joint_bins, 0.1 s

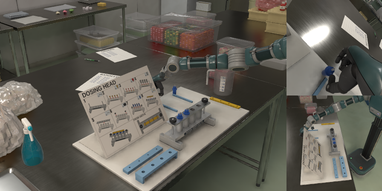R joints 55 33 -45 41 43 -47 18, 729 -374 66, 0 1 -100, 97 -24 -1, 21, tips 17 22 106, 17 72 108, 7 43 74, -10 40 66, -21 39 60. Torso joints 777. Base. Camera 412 1161 861, 21 -87 -45, -97 -23 -1

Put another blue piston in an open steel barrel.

128 127 128 124 129 130 126 48 128 128 128 128 127 128 128 128 128 128 128 128 128 128 128 128 128 128 128
